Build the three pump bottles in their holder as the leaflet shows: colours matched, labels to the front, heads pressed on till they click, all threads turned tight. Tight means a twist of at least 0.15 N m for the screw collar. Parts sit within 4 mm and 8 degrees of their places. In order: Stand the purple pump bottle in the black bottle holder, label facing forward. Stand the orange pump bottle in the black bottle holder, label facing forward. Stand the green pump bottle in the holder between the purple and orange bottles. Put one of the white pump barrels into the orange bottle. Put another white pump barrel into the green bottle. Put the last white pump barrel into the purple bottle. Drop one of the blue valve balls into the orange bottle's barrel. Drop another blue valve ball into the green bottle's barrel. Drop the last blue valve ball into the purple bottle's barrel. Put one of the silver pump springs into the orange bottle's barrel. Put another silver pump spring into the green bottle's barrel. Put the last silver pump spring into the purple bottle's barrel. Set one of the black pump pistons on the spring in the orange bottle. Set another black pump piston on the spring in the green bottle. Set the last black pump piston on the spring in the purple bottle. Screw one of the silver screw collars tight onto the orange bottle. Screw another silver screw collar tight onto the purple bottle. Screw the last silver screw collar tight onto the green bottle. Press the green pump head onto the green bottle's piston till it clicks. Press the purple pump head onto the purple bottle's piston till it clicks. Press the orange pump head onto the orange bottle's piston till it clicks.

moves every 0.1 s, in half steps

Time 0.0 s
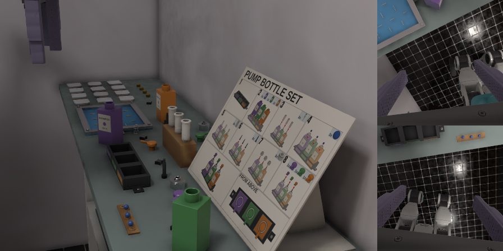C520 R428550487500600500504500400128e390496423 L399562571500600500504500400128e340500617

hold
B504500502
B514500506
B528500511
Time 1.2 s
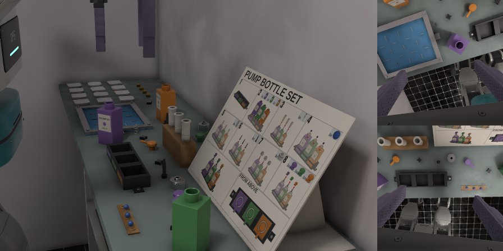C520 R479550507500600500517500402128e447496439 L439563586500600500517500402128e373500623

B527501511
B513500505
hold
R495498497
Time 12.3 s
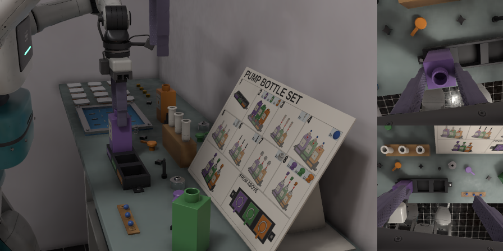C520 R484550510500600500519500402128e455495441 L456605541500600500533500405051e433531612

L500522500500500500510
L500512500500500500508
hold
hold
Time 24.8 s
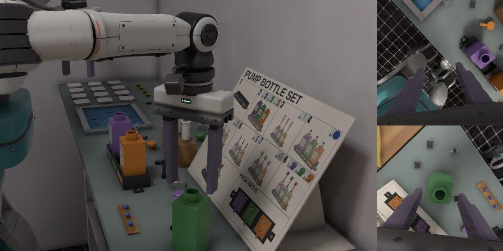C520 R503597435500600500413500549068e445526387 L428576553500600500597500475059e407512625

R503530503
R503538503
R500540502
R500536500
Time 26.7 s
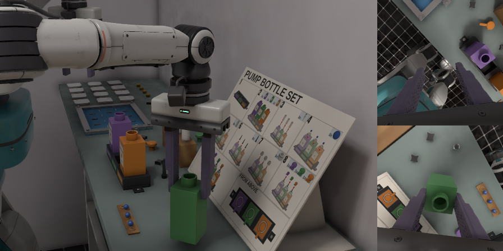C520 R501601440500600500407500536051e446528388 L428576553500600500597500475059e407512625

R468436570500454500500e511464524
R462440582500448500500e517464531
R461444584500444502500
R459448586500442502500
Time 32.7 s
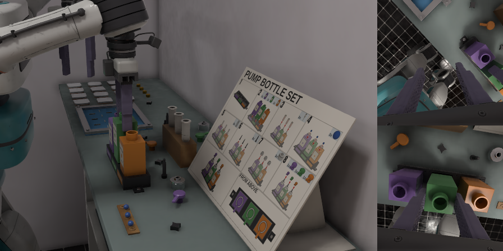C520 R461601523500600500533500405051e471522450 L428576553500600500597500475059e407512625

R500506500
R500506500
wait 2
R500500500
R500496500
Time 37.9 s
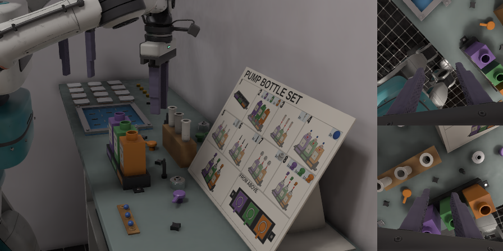C520 R484592530499600500466499406040e469519457 L428576553500600500597500475059e407512625

R567510516502556498500
R563514515502550498500
R550520512500538498500
R533524509500524498500
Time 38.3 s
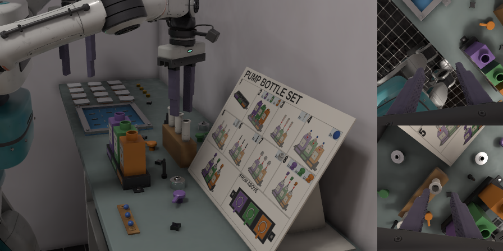C520 R497596533499600500434499425040e469523464 L428576553500600500597500475059e407512625

R516514507502512498500
hold
hold
hold
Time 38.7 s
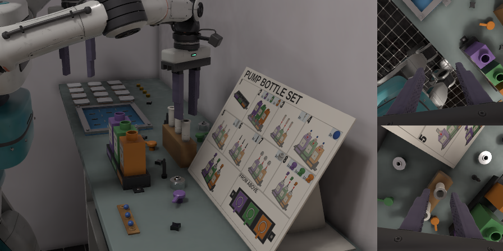C520 R499597534500600500430500429040e469525465 L428576553500600500597500475059e407512625

hold
R502508500
R502516500
R500518500
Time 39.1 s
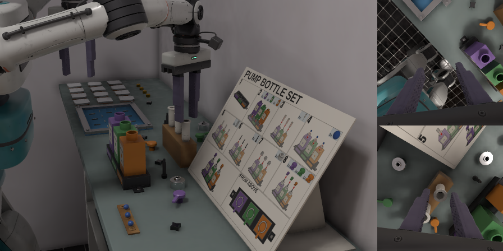C520 R500600534500600500430500428040e469525465 L428576553500600500597500475059e407512625

R498512500
R500506500
hold
hold
R500500500500500500481
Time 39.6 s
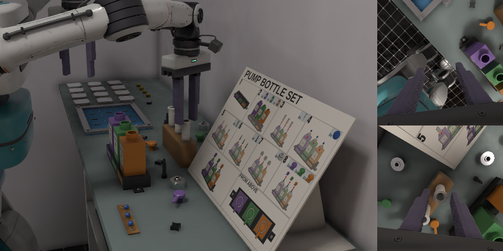C520 R500601534500600500430500428040e470526465 L428576553500600500597500475059e407512625

hold
hold
hold
hold
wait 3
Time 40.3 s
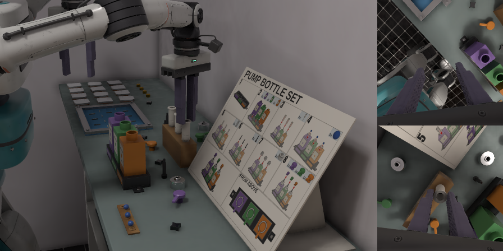C520 R500601534500600500430500428026e470526465 L428576553500600500597500475059e407512625

R500472500
R500442500
R498418498
R493410495
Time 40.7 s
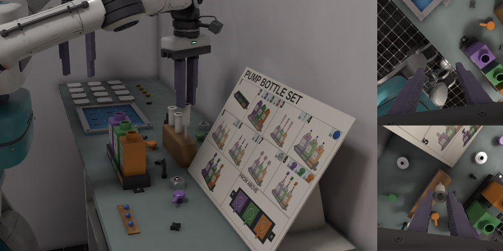C520 R499587533501600500430501428026e468521465 L428576553500600500597500475059e407512625

R477414480
R457428462e488448453
R442442447e488448435
R434452440e488458427
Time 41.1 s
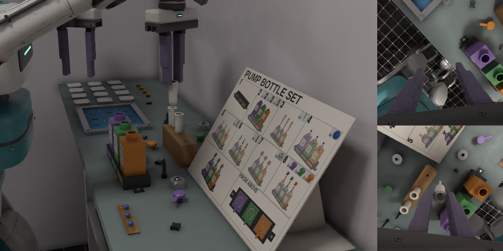C520 R489572524501600501430501428026e465511455 L428576553500600500597500475059e407512625

R432462439e487466427
R429470437e483472428
R430478439e483478432
R435486444e483484440
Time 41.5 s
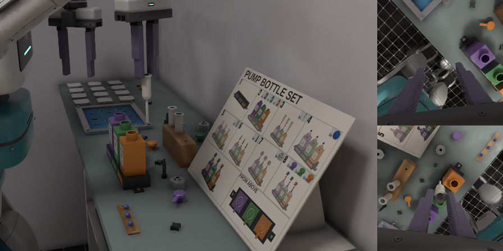C520 R474566511501600501430501428026e462504439 L428576553500600500597500475059e407512625

R450500456
R467512470
R485514487498500502500
R495512497
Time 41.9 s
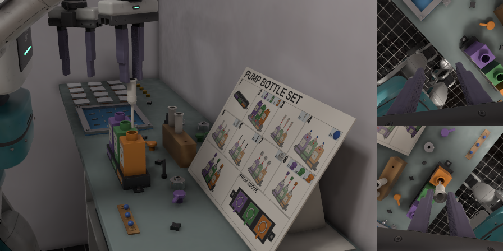C520 R468567506500600500430500428026e460503431 L428576553500600500597500475059e407512625

hold
hold
hold
R500528500
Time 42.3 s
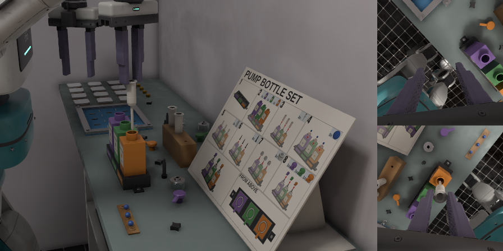C520 R468568506500600500430500428026e460504431 L428576553500600500597500475059e407512625

R500558500
R500574500
R500574500e514522499
R498558500
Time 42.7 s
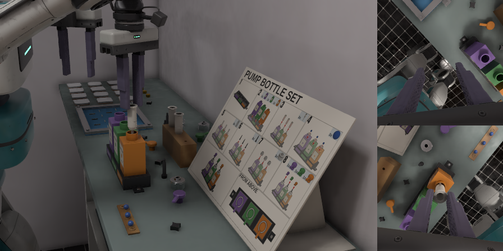C520 R468584506500600500430500428026e463509431 L428576553500600500597500475059e407512625

R498540500
R500540498
R500548500
R500546500
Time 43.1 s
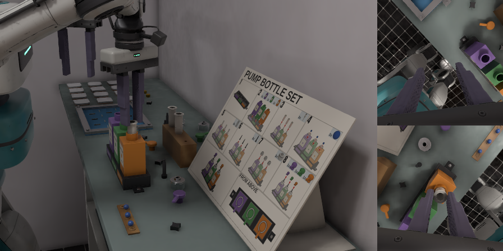C520 R468593506500600500430500428026e466513432 L428576553500600500597500475059e407512625

R500538500500500500510
R500520500500500500509
hold
R500500500
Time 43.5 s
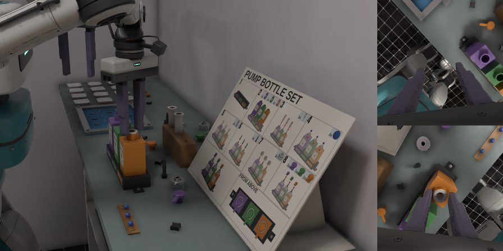C520 R468598506500600500430500428035e467515432 L428576553500600500597500475059e407512625

hold
hold
hold
hold
R509482512 L500476508
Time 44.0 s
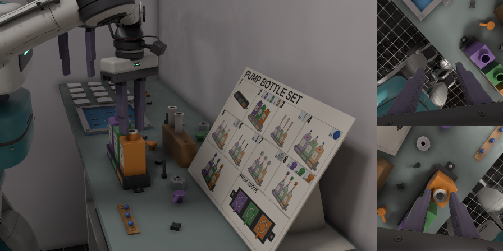C520 R468598506500600500430500428035e467515432 L428576553500600500597500475059e407512625

R521468530500500500503 L496452519
R534470556 L492442539
R544482574500500500505e506500574 L489442555
R552494583e505508583 L489452566
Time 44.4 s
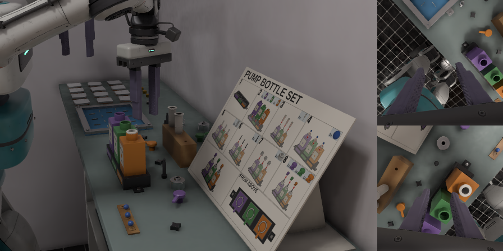C520 R476592519500600499430499428040e468514443 L426563562500600500597500475059e399513629

R552500583e504516585 L487466566
R552504583 L490488551
R552508583 L495506534
R552512579 L497508517
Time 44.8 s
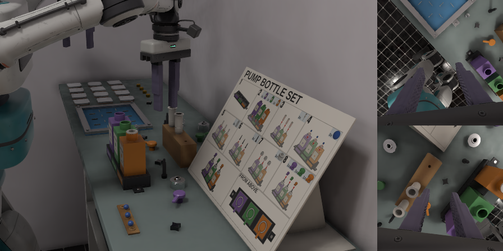C520 R488593537499600499430499428040e468519463 L424561572500600500597500475059e391519634

R548516572
R536522552
R523524532
R512516516
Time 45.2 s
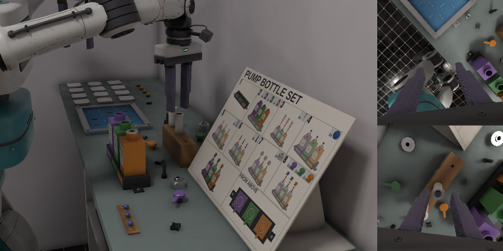C520 R494597547499600499430499428040e465527478 L424561573500600500597500475059e391520634

hold
hold
hold
R502512502
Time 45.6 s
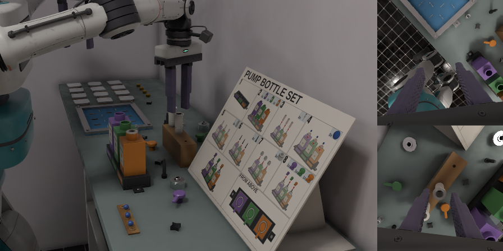C520 R494597548500600500430500428040e464527479 L424561572500600500597500475059e391520634

R502524502
R500520500
hold
hold
R500500500500500500480
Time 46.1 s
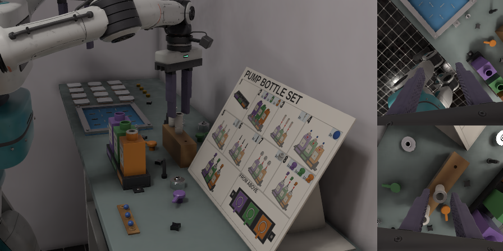C520 R495601548500600500430500428040e465529479 L424561572500600500597500475059e391520634

hold
hold
hold
hold
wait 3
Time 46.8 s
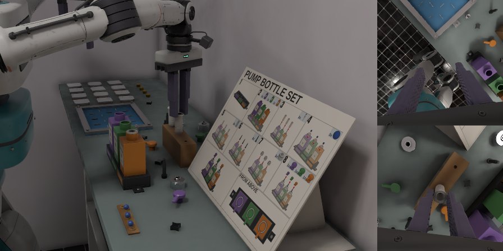C520 R495601548500600500430500428026e465529479 L424561572500600500597500475059e391520634

R500472500
R500442500
R500418500
R495410497
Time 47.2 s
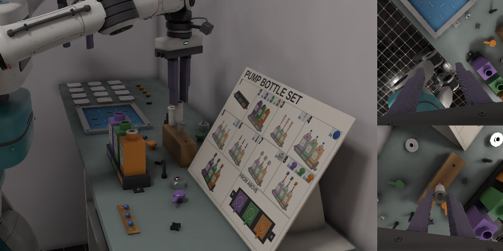C520 R495590548500600500430500428026e463524480 L424561572500600500597500475059e391520634

R476416483
R456428464
R439440454e501444430
R432452449e497446429
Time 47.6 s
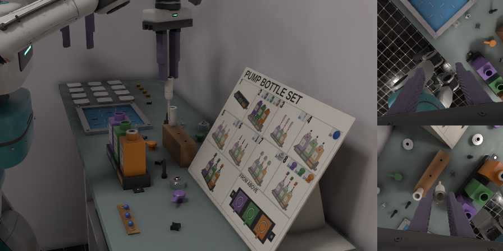C520 R486573541501600500430501428026e462513470 L424561572500600500597500475059e391520634

R427462446
R425470444
R427478446
R432486451
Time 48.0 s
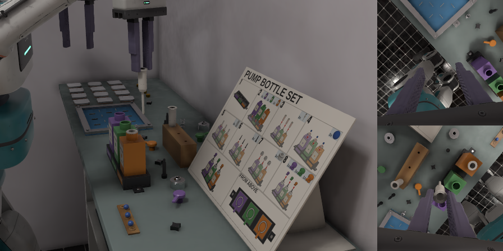C520 R470566529501600500430501428026e461504455 L424561572500600500597500475059e391520634

R447500462
R466512475
R483514487
R495510497
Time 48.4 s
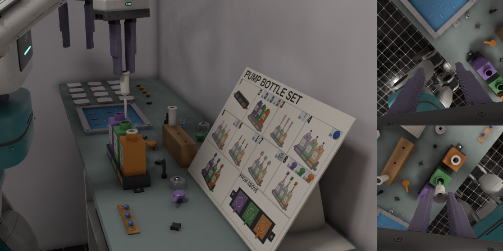C520 R462567523500600500430500428026e461503448 L424561572500600500597500475059e391520634

R500506500
hold
hold
hold
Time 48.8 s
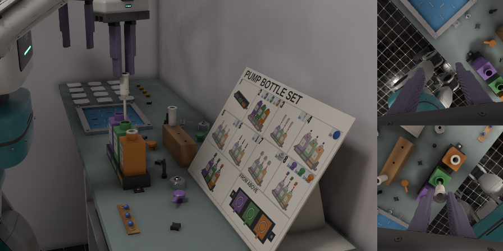C520 R462568523500600500430500428026e461503448 L424561572500600500597500475059e391520634

R500528500
R500558500e510514500
R500574502
R498572502
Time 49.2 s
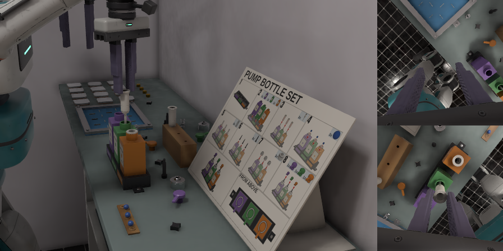C520 R462579523500600499430500428026e463506449 L424561572500600500597500475059e391520634

R498558500
R500540500
R500540500
R500548500
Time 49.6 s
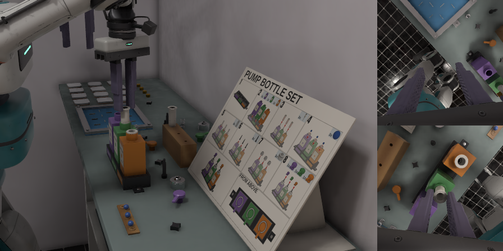C520 R462590523500600500430500428026e466511450 L424561572500600500597500475059e391520634

R500546500
R500536500502500500510
R500520500500500500509
R502506500500500500500
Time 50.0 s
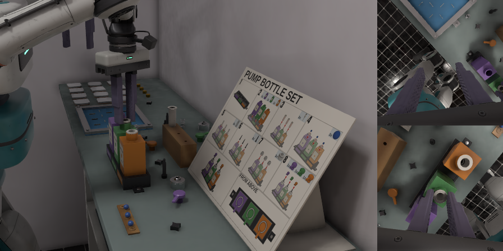C520 R462598523500600500430500428031e468514450 L424561572500600500597500475059e391520634

hold
hold
hold
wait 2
R503474493500506500500e491482488 L528500496
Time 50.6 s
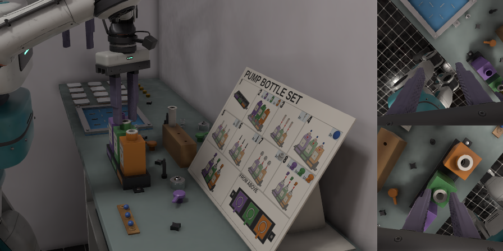C520 R462598523500600500430500428035e468514450 L424561572500600500597500475059e391520634

R506448480500514500500e484470475 L557500490500500500493
R516438458500524500500e483468450 L577512486e547486480
R523442434500532500500 L590524483500500500486e554488476
R530448420500536500500 L595532484e558496475
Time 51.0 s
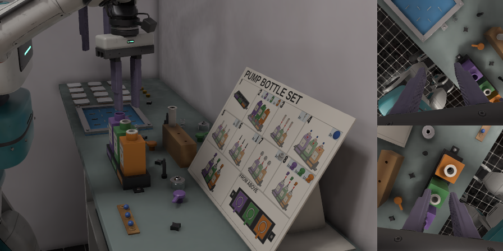C520 R465585515500600500419501441035e464508440 L440563570499600500597501475045e401517630

R531456416498540500500 L595538484500500498495e558504475
R531462414498540500500 L595542484e558506473
R530468412498538500500 L593544486e557508469
R530476412500536500500 L591546485e556512468
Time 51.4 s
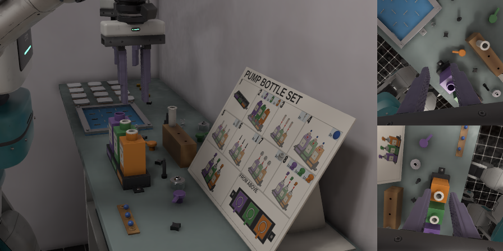C520 R471577498500600500407500464035e459505421 L458571567499600500597501475040e414518624

R530484418500530500500 L591550485e556516466
R524496438498522500500 L589554485e552518466
R514508460498514500500 L583558486
R508508482498506500500 L573564488
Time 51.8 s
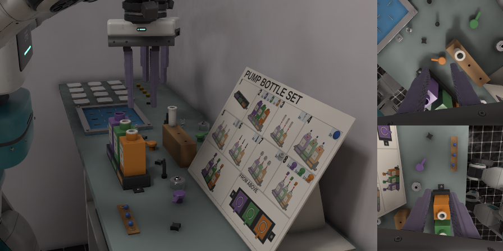C520 R477575482500600501401500485035e454508410 L480584563499600500597501475040e427522616

R503504493 L561566491
L541558493
L523544495
L510524498
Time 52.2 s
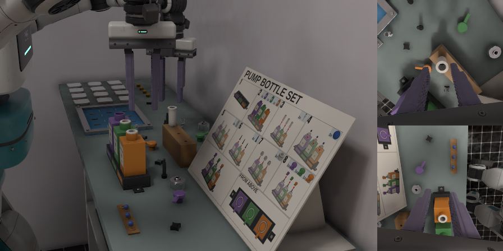C520 R477576481500600500401500486035e454508409 L489596562499600500597501475040e433528611

hold
hold
hold
L500508500
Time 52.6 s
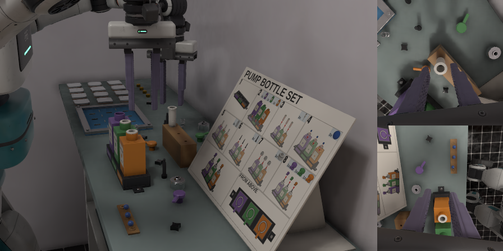C520 R477576481500600500401500486035e454508409 L490597562500600500597500475040e433529612

L502516500
L502516500
L502512500
hold
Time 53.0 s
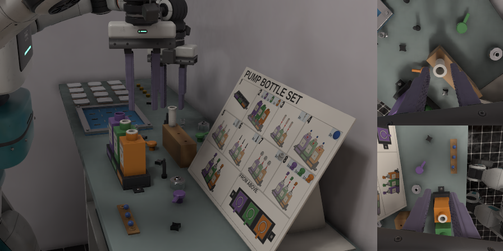C520 R477576481500600500401500486035e454508409 L490601562500600500597500475040e434530612

hold
L500500500500500500480
hold
hold
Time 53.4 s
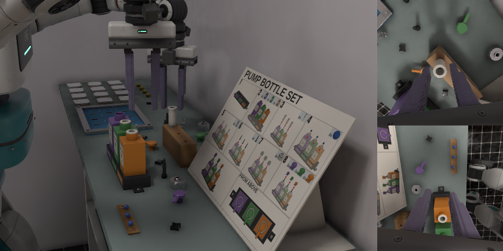C520 R477576481500600500401500486035e454508409 L490601562500600500597500475037e434530612

hold
hold
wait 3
L500472500
L500444500
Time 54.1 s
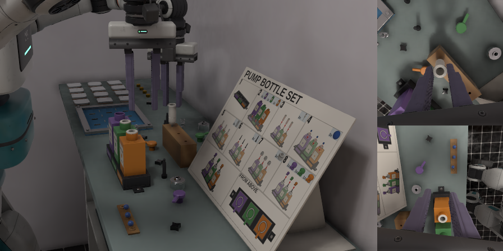C520 R477576481500600500401500486035e454508409 L490597562500600500597500475026e433529612

L498420500
L493412497e492456490
L476416485
L455426471
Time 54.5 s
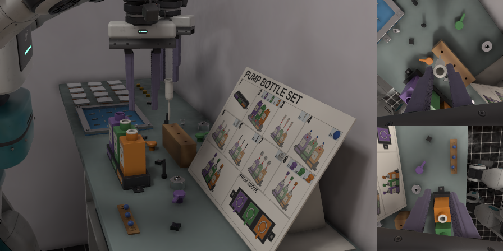C520 R477576481500600500401500486035e454508409 L486579560500600500597500475026e431521610

L439440462
L430452460
L425462455
L423468453e485470495
